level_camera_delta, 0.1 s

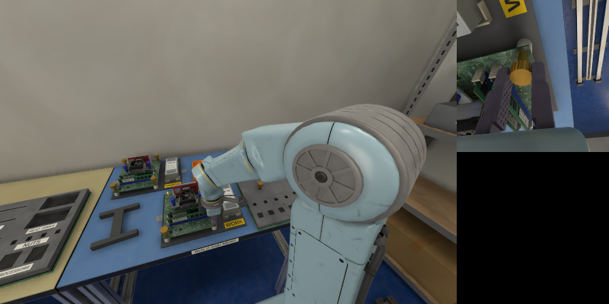R -47 479 344, 0 100 0, 23 0 -97, 22. Camera 526, 0 53 85, 100 0 0

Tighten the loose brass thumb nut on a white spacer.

R496500501500547500494
